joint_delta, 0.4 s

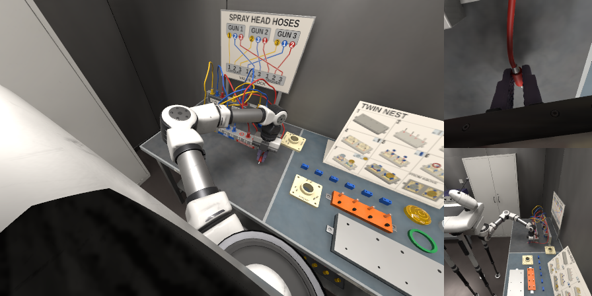R joints -63 100 102 101 75 84 -39, 698 116 43, -18 -2 -98, 7 -100 1, 13. Torso joints 666. Base. Camera 236 42 596, 56 36 -75, 53 -85 0

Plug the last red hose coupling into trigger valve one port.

R401505463597592382510487 B500500500
